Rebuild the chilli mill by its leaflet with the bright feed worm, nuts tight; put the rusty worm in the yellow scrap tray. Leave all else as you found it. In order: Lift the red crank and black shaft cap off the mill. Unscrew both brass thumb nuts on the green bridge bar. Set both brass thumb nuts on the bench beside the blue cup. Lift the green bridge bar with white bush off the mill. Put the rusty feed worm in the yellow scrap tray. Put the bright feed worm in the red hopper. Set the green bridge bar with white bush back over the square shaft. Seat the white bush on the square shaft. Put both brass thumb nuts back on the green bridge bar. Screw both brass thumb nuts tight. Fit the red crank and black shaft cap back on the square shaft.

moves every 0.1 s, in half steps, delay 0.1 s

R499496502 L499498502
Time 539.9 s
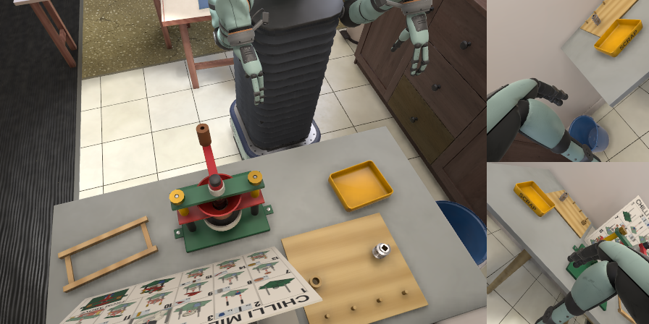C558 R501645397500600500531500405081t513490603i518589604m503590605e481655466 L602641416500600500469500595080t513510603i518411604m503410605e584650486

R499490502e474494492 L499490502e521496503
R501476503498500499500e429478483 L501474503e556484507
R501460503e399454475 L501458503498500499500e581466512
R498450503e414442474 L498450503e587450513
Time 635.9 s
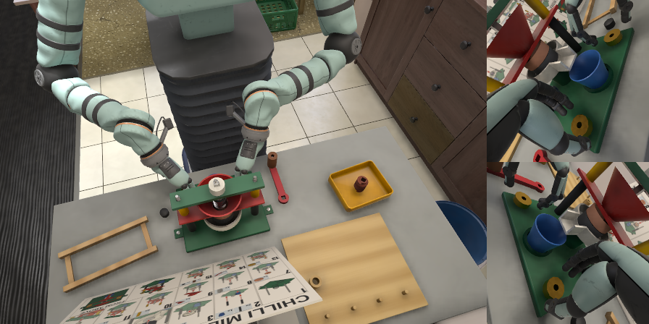C558 R457673337500600500573500432044t513511604i518567606m504568605e380630395 L495674347500600500529500596042t513488605i518433605m503433605e559630417

R499518502500500500500t500504500i500497500 L499518502t500492499i500505500m500503500
R499510502t499500500i500499500m500499500 Lt500503500i499500500m500501500
L499500502t500503500
Rt500499500 Li500498500
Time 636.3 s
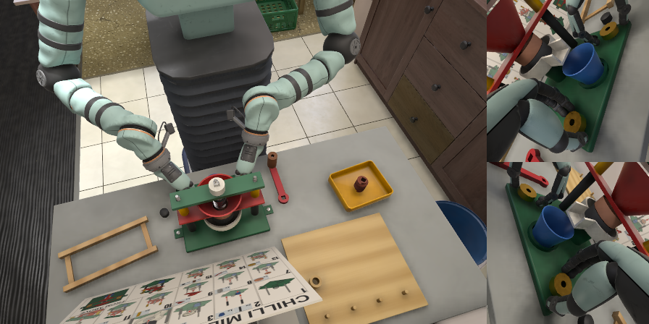C558 R457677336500600500573500432038t513514604i517564606m504566605e380630395 L495677347500600500529500596035t513483604i518437605m503435605e558631418

L501498502
Rt500502500i500496500m500497500 Lt500497500i500503500m500502500
Rt500505500i500494500m500495500 Lt500495500i500505500m500505500
Ri500494500m500495500 Lt500495500i500505500
Rt500504500i500494500m500495500 Lt500496500i500505500m500505500
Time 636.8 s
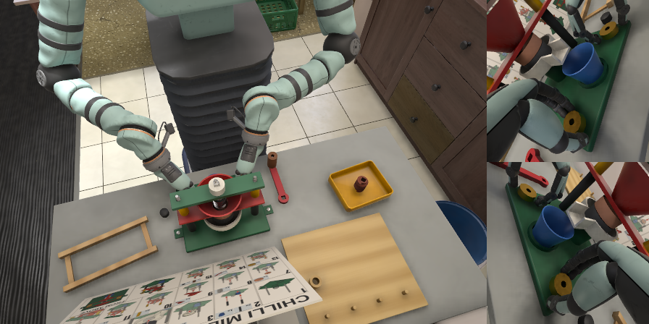C558 R457677336500600500573500432032t513517604i517560606m504562605e380630395 L495677347500600500529500596032t513483604i517439605m503438605e558631418

Rt500504500i500494500m500495500 Lt500496500i500505500m500505500
Rt500504500i500493500m500495500 Lt500496500i500505500m500505500
Rt500499500i500499499m500495500 Lt500501500i500501500m500505500
Rm500495500 Lm500505500
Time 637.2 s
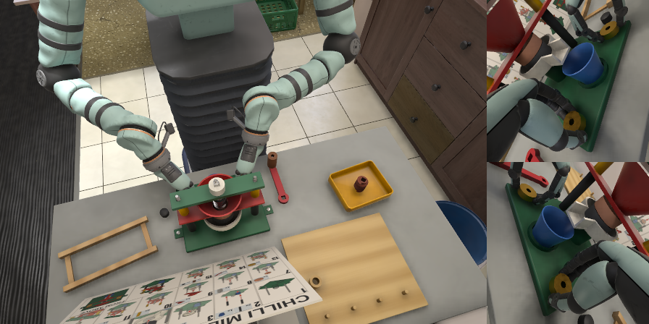C558 R457677336500600500573500432024t512519605i518555606m504556605e380630395 L495677347500600500529500596025t513480605i518443606m503443605e558631418

Ri500500499m500495500 Lt500493499i500505499m500501500
Rt500503500i500498500m499500500 Lt501486497i500509498m500501499
Rt501509499i500495499m500500499 Lt501488497i500506498m500500499
Rt501511498i500494499m500499499 Lt501488497i500507498m500502498
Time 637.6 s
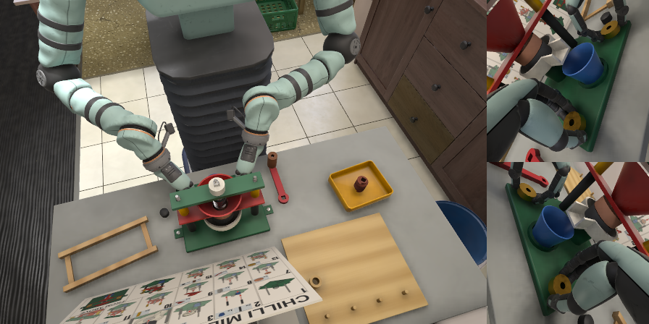C558 R457677336500600500573500432024t513517605i518555605m503554606e380630395 L495677347500600500529500596023t513479604i518444605m503444605e558631418

R501494502t501511498m500497499 L499494502m500503499
R501478502500496500500t500511498i500493498m500496499 L499478502500496500500i499508498
R499456502500490500500t500511497i499491497m500496498 L499456502500492500500t501489497i499509498m501504499e499498496
R500428500500482500500 L499428502500486500500
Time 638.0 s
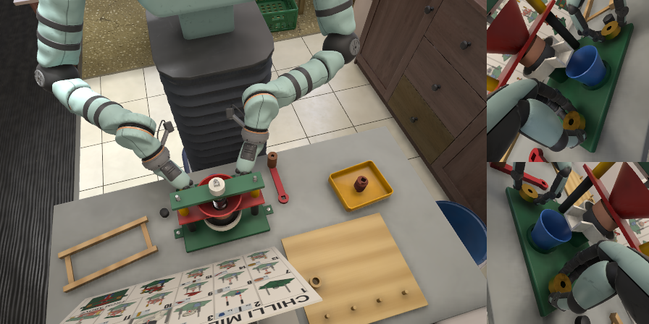C558 R457674337500600500575500434022t513520605i518555605m503554605e380630395 L495674347500600500527500596022t513479604i518444605m503444605e558631418

R502406501500476500500t501512497 L500406500500480500500t501488497
R499394502500474500500t501514497i500491498 L502396501500478500500t501486496i499510497m500504498
R499390502500474500500t501516496i500490497m501496499e477454440 L502392501500478500500t502484496i499511497m500505498e455508484
R502390501500474500500t501517496i500489497 L500390500500478500500e455500467
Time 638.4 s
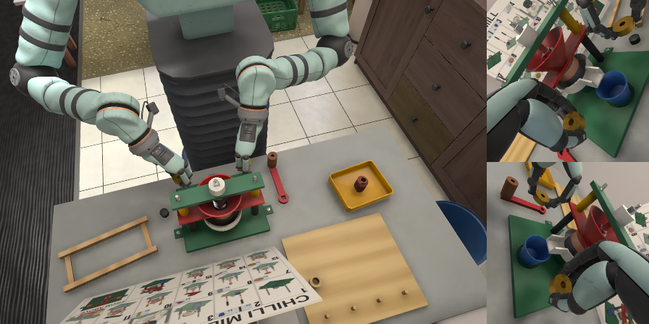C558 R457654336500600499585500448022t512520604i518554605m503553605e374622385 L495654347500600500513500599022t513479604i518444605m504444605e553632417

R504392493500472500500 L502392494500476500500e465484445
R510406470502468501500t502516496m500495498 L510406470500472500500e479466424
R517424444502466501500 L517424443501470498500e492450413
R522454423500468500500 L520456423501474498500e517434413
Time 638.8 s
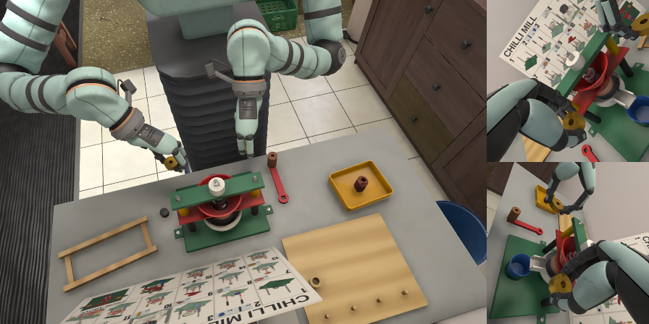C558 R458633332499600500595500468021t512520604i518554605m504554605e372610370 L496633342500600500494500600022t513478604i517444606m503444605e546629406

R524482415501472498500 L523484415500478500500e528434427
R520496433501480498500 L520496431499482502500e516456455
R513498458498488499500 L516500457498488501500
R507496483498494499500 L507498483
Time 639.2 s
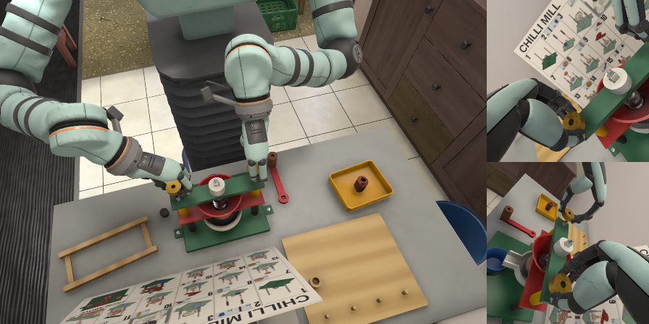C558 R462630315500600501599500486021t512520604i518554605m504554605e381605358 L500630325500600501478499598022t513478604i517444606m503444605e549617391

L502496499
R501496502
hold
R502498501
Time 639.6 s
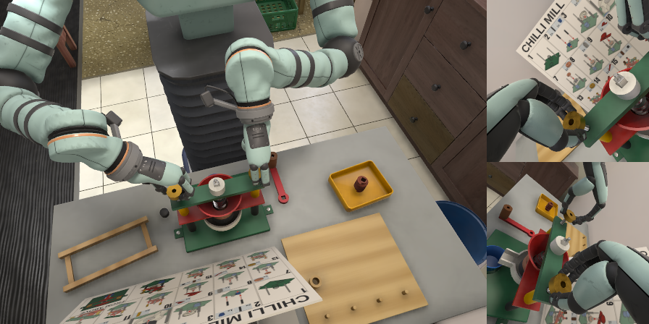C558 R463630314500600500599500488021t512520604i518554605m504554605e383604356 L501630324500600500477500597022t513478604i517444606m503444605e549616390

hold
R501500502 L499500504
R501504502 L498504506499500502500
R502506501501500502500 L498506506
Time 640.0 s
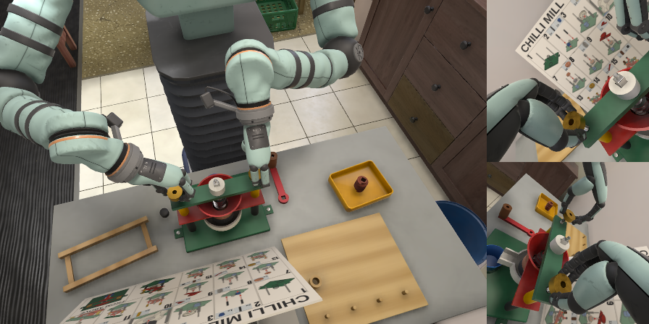C558 R463631314500600500599500488021t512520604i518554605m504554605e383604357 L500631324500600500477500597022t513478604i517444606m503444605e549616390

R502506501 L501506504
R501504502 L501504502
hold
hold
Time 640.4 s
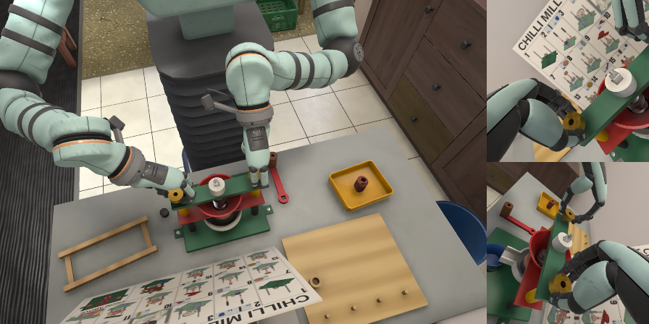C558 R463632314499600501599501488021t512520604i518554605m504554605e384605357 L500633324499600500477500597022t513478604i517444606m503444605e550616391

hold
R501502502 L501504502
R501508502500504500500 L501510502498504499500
R501506502500528500500 L501506502498530499500
R501500502500556500500t503516496i499488496e491516518 L501500502500556500500
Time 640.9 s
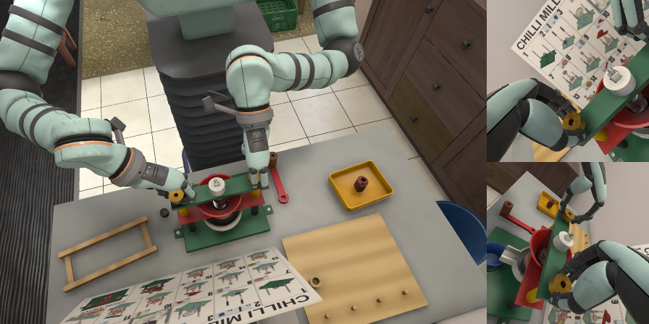C558 R463634314499600501599501487021t512520604i518554605m504554605e384606357 L500634324499600499478500598022t513478604i517444606m503444605e551617391

R501498502498568499500 L501498502499566502500
R501498502498564499500 L501498502499564502500
R501496502500540500500 L501496502498542499500
hold
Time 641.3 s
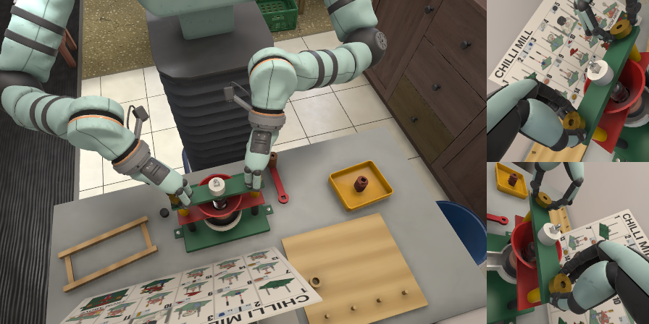C558 R463634314500600501583500445021t512520604i518554605m504553605e382609361 L500634324499600500522501598021t513479604i517444605m503444605e562611392

hold
Lt499484496m500504499
hold
hold
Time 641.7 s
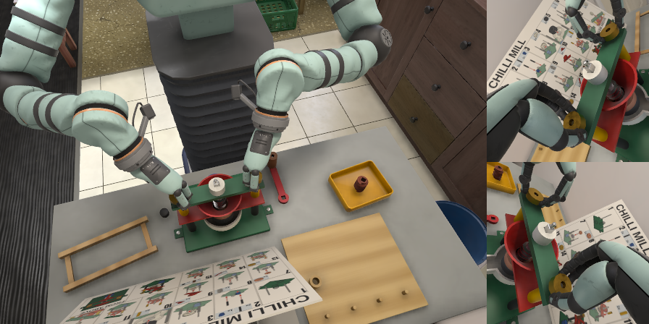C558 R463634314500600501580500440021t512520604i518554605m504553605e382609361 L500634324499600499529501596022t514479604i517445605m503445605e564611392

Rt502508498i499494498m500498499 L502498501t500492498i500505498m500502499
Rt500499500i500499500m500499500 L502498501500502500500t501500500i500499500m500500499
Ri500501500m500501500 Lt501501500m500499500
Rt500499500i500502500m500502500 L501498502t500501500i500498500m500498500
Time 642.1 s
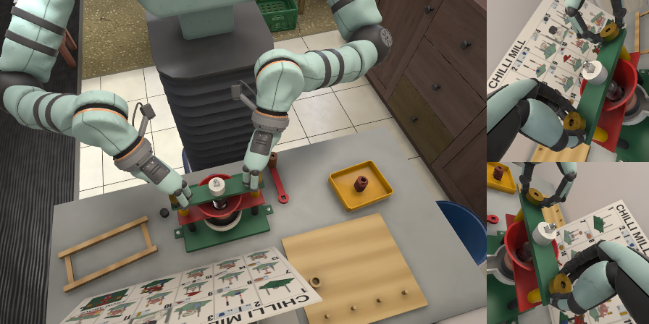C558 R463634314500600501580500440023t512519604i518555605m503554605e382609361 L500634324499600499529501596023t513480605i517444605m503444605e564611392

Rt500499500i500502500m500503500 Lt500501500i500498500m500497500
Rt500498500i500503500m500503500 Lt500502500i500497500m500497500
Rt501492500i500509500m500510500 Lt500508500i500491500m500492501
Rt501492500i500510500m500511500 Lt499508500i500491500m500491501
Rt501496500i500508500 Lt499506500
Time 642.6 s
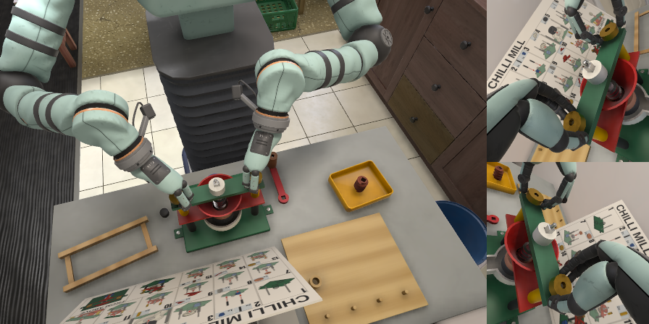C558 R463634314500600501580501440031t512515605i518559606m503559605e382609361 L500634324499600499529501596032t514484605i518439606m503440605e564611392

R501498498 L496496501
R498498477498500501500 L475496493502500501500
R500498454 L460498487502500499500
R517498453 L487498488
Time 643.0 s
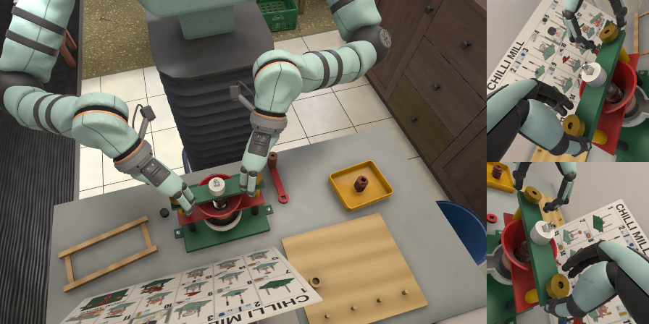C558 R463634311500600500580500440044t513511605i518567606m503567605e383609360 L498634323499600500529500596044t513489605i518433605m503433606e562610391

R534496466 L523496492t500499500
R519496497 L540496490
R497496528 L540498484
R487496540 L522498473t495495500
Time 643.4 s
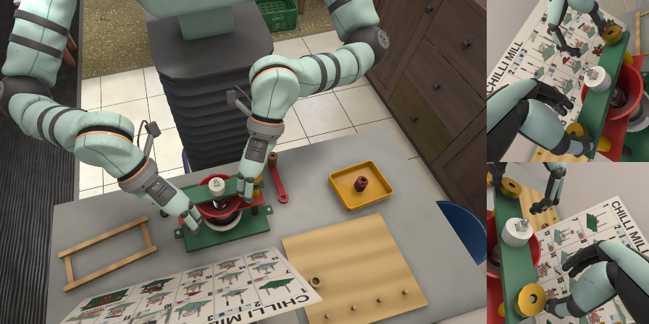C558 R467634304499600500580501440044t513511605i518567606m503567605e388608356 L499635321500600501529499596048t516494605i518433605m503433606e562609390

R494498540e487512517 L501496465t496493500
R511498536t506498500 L481496470t499492499
R527498530t508501500 L469496484t502492499
R536496514t509504500 L466496503t505494500
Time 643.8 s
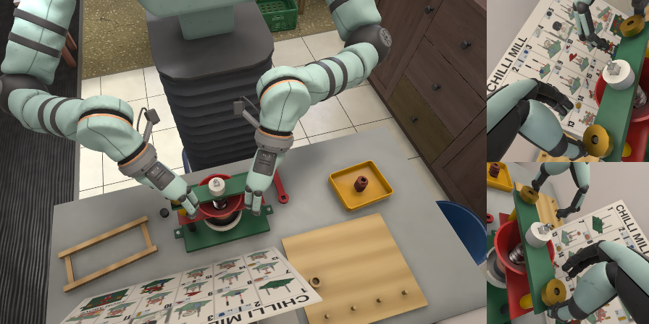C558 R466635311499600500580500440047t507507604i518567606m503567605e385609359 L501635314500600501530499596046t507491604i518433605m503433606e560607387

R537496493t507508500 L470498521t506498500
R527496476t503509500 L484498535t506502501
R511498468t500509500 L500500539t505505501
R489498470t497507500 L518500534t502509501
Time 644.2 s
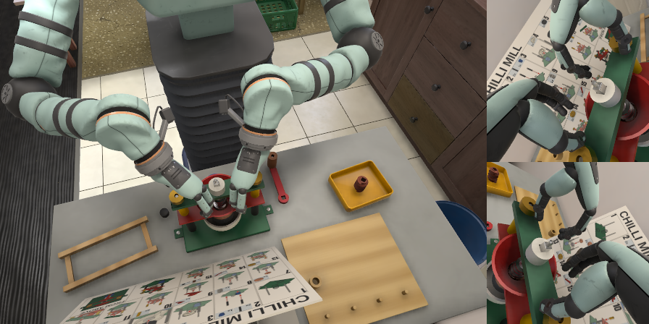C558 R472635311499600500580501440046t519509604i518567606m503567605e391610357 L495634317500600500530500596034t513479603i518433605m503433606e557608386

R473498478t494503500 L534500521t499511501
R464498497t492498501 L539500502t496510501
R463500513t492493501 L536498483t492508501
R474500528t494487502 L518498470t491501500
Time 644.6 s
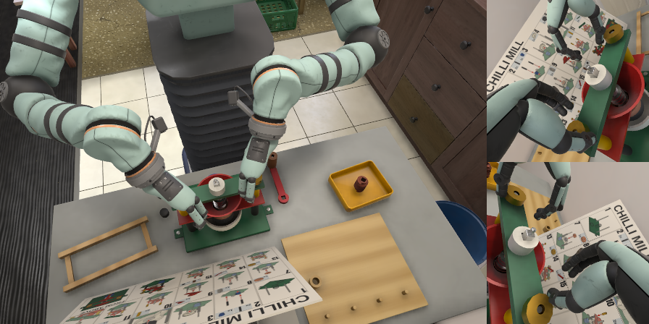C558 R468634306500600500580500440031t516524603i518567606m503567605e389608356 L500635321500600500529500596047t521492604i518433605m503433606e562609390

R489502541t498483502 L499498467t492496500
R510500540t503482501 L478496475t495493500
R529498532t510487501 L466494489t499491500
R538496512t512495501 L467496508t504492500
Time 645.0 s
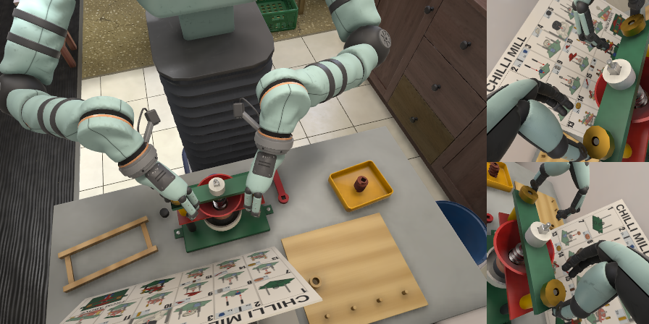C558 R466635311499600500580501440046t503509604i518567606m503567605e385609359 L501635314500600501530499596050t506495604i518433605m503433606e560607387

R536498491t510502501 L471498525t508495500
R523498475t506506500e532504488 L484498537t510501501
R504498468t502510500 L504498540t509507501
R485496471t497512500 L522498533t505512501
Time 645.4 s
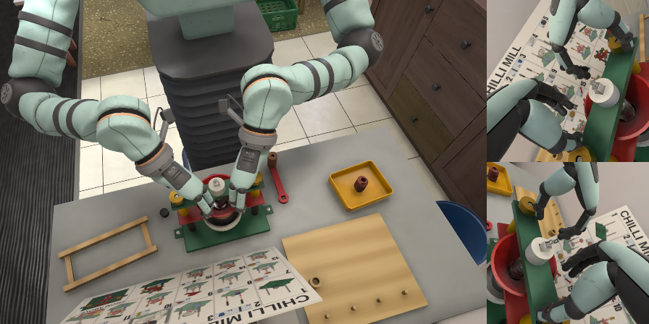C558 R472635310499600500580501440055t519500604i518567606m503567605e391610357 L495635317500600500530500595033t511478603i518433605m503433606e557608386

R471496478t494510500 L535498517t500513501
R463498492t489505501 L538498496t496511501
R460498510t487497501 L531498477t494506500
R472498528t487489502 L508498469t493501500
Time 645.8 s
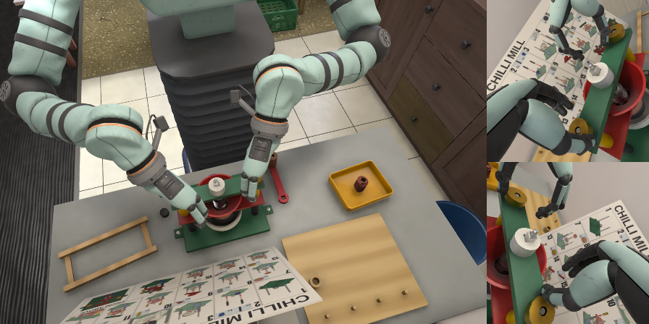C558 R469634307500600500579500439032t525523602i518567606m503567605e389609357 L501634321499600500529500596048t519493604i518433605m503433606e562609390

R485500540t486481502 L495496472t494497500
R502498538t487473503 L504496501t496494500
R517496531t491466504 L514494535t499493500
R525496515t495460503 L496496553t501495500
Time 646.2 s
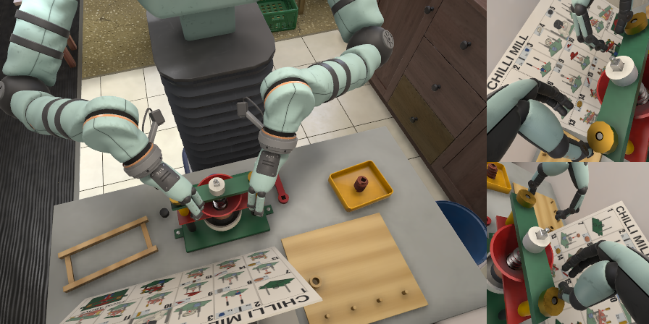C558 R468634311500600500580500440020t510535599i518567606m503567605e386609359 L504635315500600501529499596049t511494604i518433605m503433606e562608388

R520498501t498458502 L474498551
R498502514t502460499 L475498531t502498500
R471504530t504464497
R450502516t501475495 L493498502
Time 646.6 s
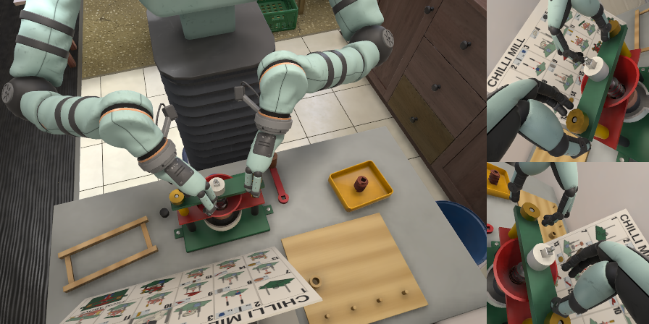C558 R473634313499600500580501440046t510508605i518567606m503567605e389610357 L501635324499600500529500596044t512489604i518433605m503433606e563611392

R445500496t504506501
R467500491t503521503 L500498500
R492498498t502522503
R501496502t501514501
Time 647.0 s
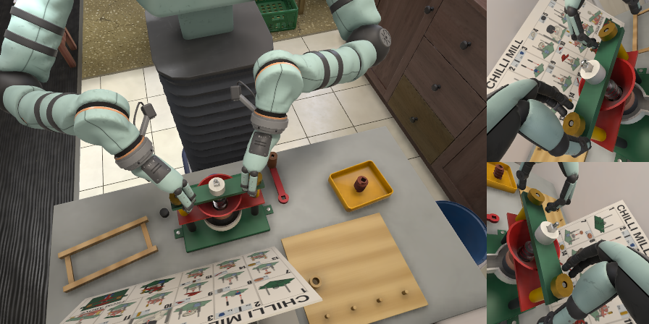C558 R463635314500600500580500440058t512497604i518567606m503567605e382609361 L500635324500600500529500596044t513489604i518433605m503433606e563611392

hold
Rt500503500
hold
R510498501 L504496491
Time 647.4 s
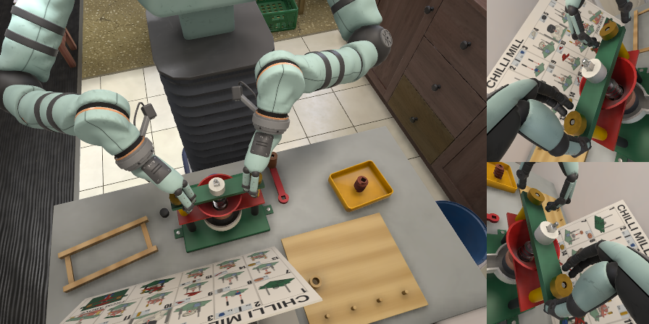C558 R463635314499600500580500440045t513510605i518567606m503567605e381609361 L501635324500600500529500596044t513489604i518433605m503433606e563610392

R531498500e529512491 L512494472500498500500
R542498497 L511492459
R542496490 L501494457
R530496479 L502496476
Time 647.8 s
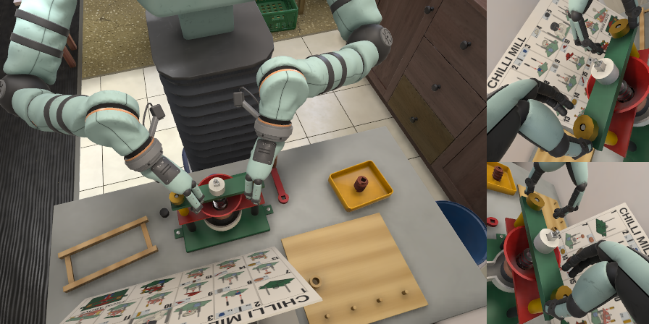C558 R468635314499600500580501440046t513508605i518567606m503567605e387610359 L502634319500600501529499596049t513494604i518433605m503433606e562609389

R515496467499500498500t499506500 L514498510t502491501
R495498464 L509500536t503490501
R475498471t492505499 L483500547t501495500
R462498488t491501499 L473498540t501500500
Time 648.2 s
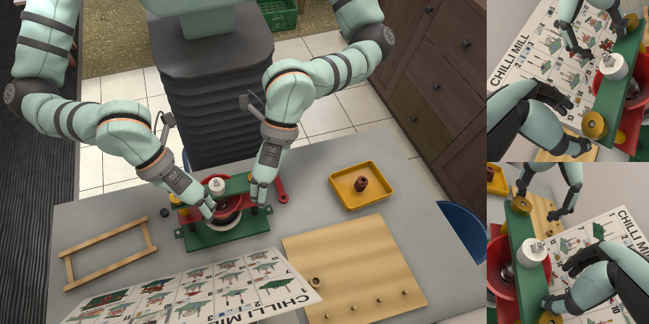C558 R472635308500600500580500440042t519513605i518567606m503567605e391609356 L504635320500600500529500596043t512489605i518433605m503433606e564609391

R457498505t492497500 Lt500502500
R467498524t495492500 L492496508
R486496538t498490501
R506496539t501491501
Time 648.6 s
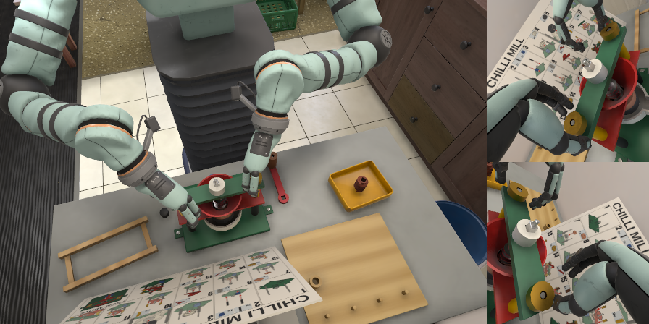C558 R465635308500600500580500440037t508518604i518567606m503567605e386609358 L500635324500600500529500596043t513488605i518433605m503433606e563611392

R525496531t505493501
R537494516t507497501
R540494496t509502501 L504498501
R525496498t511508501
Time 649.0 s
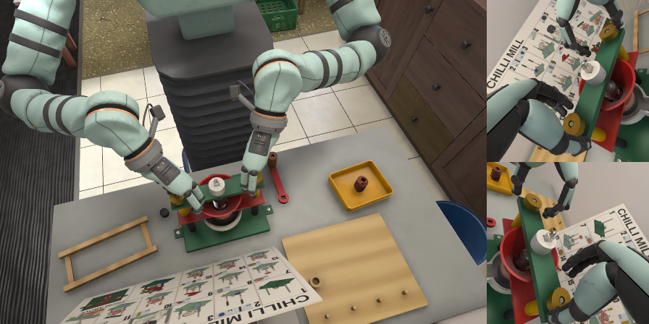C558 R468634313500600499580500440053t505501604i518567606m503567605e386610359 L500635325500600500529500596043t513489605i518433605m503433606e563611392

R503498521500500500500t510515501
R479500525t508519500
R455498505t501508500e463500521
R456498495t497502500
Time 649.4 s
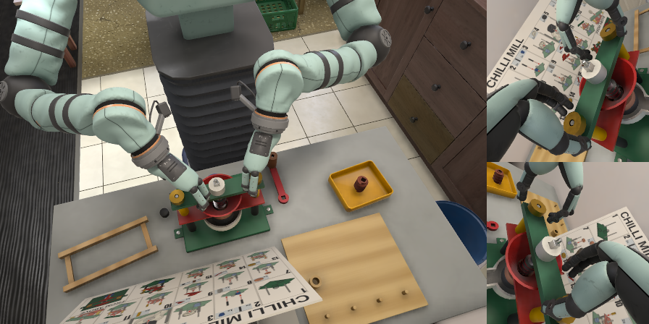C558 R469635315500600500580500440045t516510604i518567606m503567605e386610359 L501635324500600500529500596043t513489605i518433605m503433606e563611392

R476498496t497498500
hold
Rt499499500
hold
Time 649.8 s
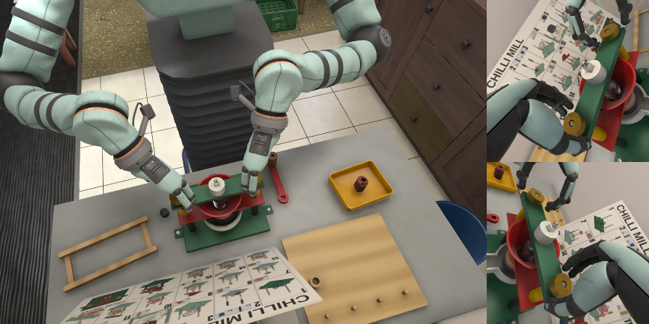C558 R463635314500600500580500440043t513511604i518567606m503567605e382610362 L500635324500600500529500596043t513489605i518433605m503433606e563611392

hold
R499496502500464500500t500503500i500497500m500497500 L501496502500472500500t500497500i500503500m500503500
R499496502500428500500t500505500i500495500m500495500e500480484 L499496502500442500500t500495500i500505500m500506500
R499496502500416500500i500495500m500495500 L498498501500432500500i500505500
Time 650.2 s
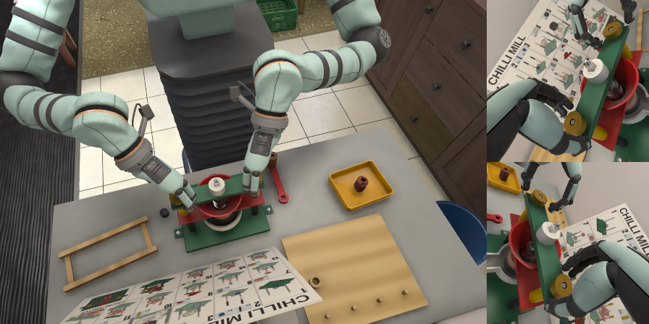C558 R463635314500600500586500449043t513511604i518567606m503567605e381608361 L501635324500600501521499598043t513488605i518433605m503433606e562611391

R499498502500416500500t500505500i500494500m500495500 L499498502498436499500t500495500i500505500m500506500
R499498502500416500500i500494500m500495500e533484467 L501498502499460498500t500495500i500506500m500506500
R501496502500422500500t500504500i500494500m500495500 Lt500495500i500506500m500506500
R503494503500452500500t499504500m500495500 L503496503500498500500t500495500i500506500m500506500
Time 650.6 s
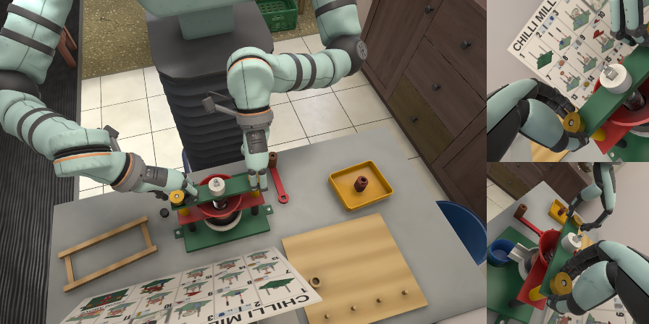C558 R462635314500600500599500510030t513517604i518560606m503560605e385604355 L500635324500600500479500598030t513482605i517440606m503441606e551616391

R503494503500482500500t499504500i500500499m500495500 L501496504t500495500i500506500m500500499
Rt500499500m500495500 Lt500495499i500503499m500502499
R501496504500506500500m500495500 L499496504500504500500t500488496i500508497m501504498
R501498502500534500500t500506499i499496500m500499499 L501496504500532500500t501482494i499513495m501508497
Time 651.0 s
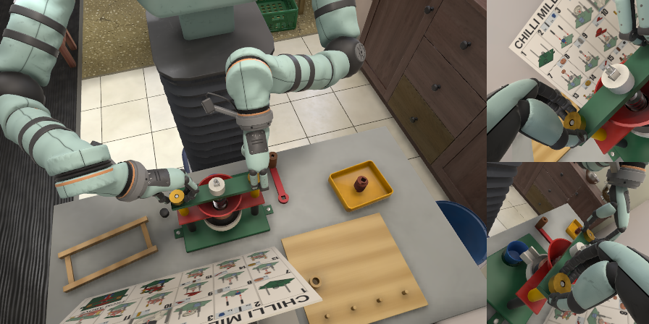C558 R463635314500600500595500532025t513519605i518558605m503555605e389602352 L500635324500600500478500597024t513479605i518443606m503442605e551616391

R499498502500560500500t501515497i499491499m500497498 L501496504500560500500t502481493i499515495m501509497
R499496504500572500500t502522494i499487497m500495497e470518529 L499496504500572500500t501481494
R499496504500576500500t503518495i500489497 L499496502500576500500
R501496504498576499500t505518495i499488496m501494498 L501496502499576502500
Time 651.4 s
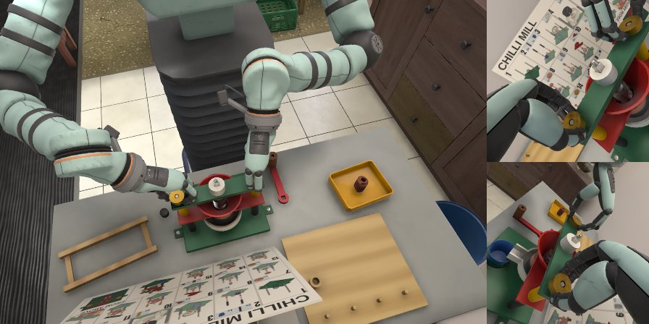C558 R463635314500600500600500495022t510521604i518556605m503555605e383605357 L500635324500600501514499599021t515478604i517443605m503444605e560612391

R501496502498570499500t507519495i499487496m501494498e493516519 L503494503499570502500t498481494
R501496502500544500500t510518495m500493498 L501494502499544502500
R501496504500516500500i499488496 L501494502499518502500
Rt512518494 Lt495481494i500512496m500506498
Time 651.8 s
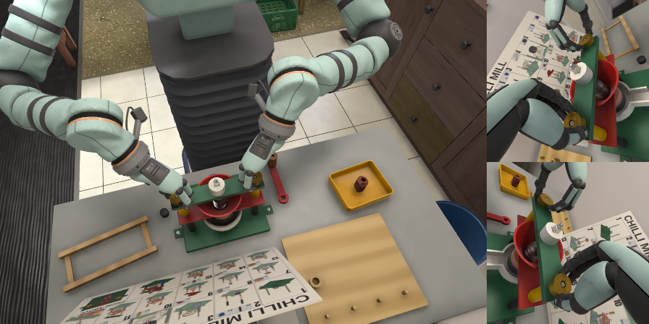C558 R463635314500600500587500450019t506522604i518555605m504554605e381607361 L500635324500600500557500582020t517478604i517445605m503445605e567607391

hold
Rt510514496i499491497m500495498 Lt495486496i500509498m500504499
Rt503505499i499497499m500498499 Lt498495499i500503499m501501499
Rt500499500i500501500m500501500 L501496502t500501500i500499500m501500500
Rt500498500m500501500 Lt500501500i500499500m500499500
Rt501498500i500502500m500502500 Lt500502500i500498500m500498500
